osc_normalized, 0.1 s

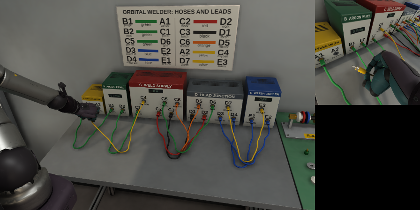R 595 83 87, 35 23 -91, 54 -84 0, 0, tips 17 37 106, 19 53 108, 7 45 63, -10 43 56, -22 41 51. Base. Camera -308 -475 761, 83 21 -53, 21 -98 -5

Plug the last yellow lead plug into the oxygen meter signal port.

[0.109, 0.031, -0.080, -0.002, 0.003, -0.184, 1.00, 0.000, 0.000, 0.000, 0.000, 0.000, 0.000, 0.000, 0.000, 0.000, 0.000, 0.000, 0.000, 0.000, 0.000, 0.000, 0.000, 0.000, 0.000]
